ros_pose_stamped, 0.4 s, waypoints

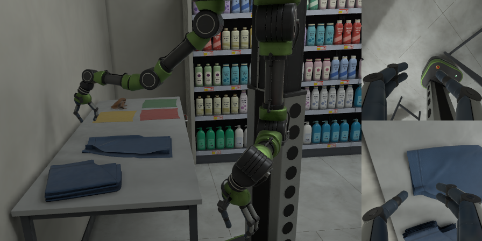R 594 -662 965, -11 3 -99, -92 36 11, 56, tips 0 -37 145, 12 36 146, -12 36 146. L 333 387 855, -6 7 -100, 34 -94 -8, 56, tips 0 37 145, 12 -36 147, -12 -36 147. Base. Camera 810 1070 1452, -39 -87 -30, -91 42 -4
right_pose: {position: {x: 0.5935, y: -0.6622, z: 0.9651}, orientation: {x: 0.562, y: -0.825, z: -0.042, w: 0.036}}
right_gripper: {position: 0.0559}
right_thumb: {thumb_x: 0.0000, thumb_y: -0.0366, thumb_z: 0.1455}
right_index: {index_x: 0.0115, index_y: 0.0365, index_z: 0.1464}
right_middle: {middle_x: -0.0115, middle_y: 0.0365, middle_z: 0.1464}
left_pose: {position: {x: 0.3332, y: 0.3874, z: 0.8548}, orientation: {x: -0.983, y: -0.175, z: 0.023, w: 0.038}}
left_gripper: {position: 0.0563}
left_thumb: {thumb_x: 0.0000, thumb_y: 0.0373, thumb_z: 0.1454}
left_index: {index_x: 0.0115, index_y: -0.0359, index_z: 0.1467}
left_middle: {middle_x: -0.0115, middle_y: -0.0362, middle_z: 0.1468}
base: {forward: 0.0000, left: 0.0000, turn_left: 0.000}

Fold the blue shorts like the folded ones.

right_pose: {position: {x: 0.5948, y: -0.6614, z: 0.8797}, orientation: {x: 0.562, y: -0.825, z: -0.042, w: 0.035}}
right_gripper: {position: 0.0553}
right_thumb: {thumb_x: 0.0000, thumb_y: -0.0363, thumb_z: 0.1455}
right_index: {index_x: 0.0115, index_y: 0.0361, index_z: 0.1464}
right_middle: {middle_x: -0.0115, middle_y: 0.0361, middle_z: 0.1463}
left_pose: {position: {x: 0.3329, y: 0.3871, z: 0.7822}, orientation: {x: -0.983, y: -0.175, z: 0.023, w: 0.038}}
left_gripper: {position: 0.0556}
left_thumb: {thumb_x: 0.0000, thumb_y: 0.0378, thumb_z: 0.1454}
left_index: {index_x: 0.0115, index_y: -0.0355, index_z: 0.1467}
left_middle: {middle_x: -0.0115, middle_y: -0.0365, middle_z: 0.1467}
base: {forward: 0.0000, left: -0.0001, turn_left: 0.000}
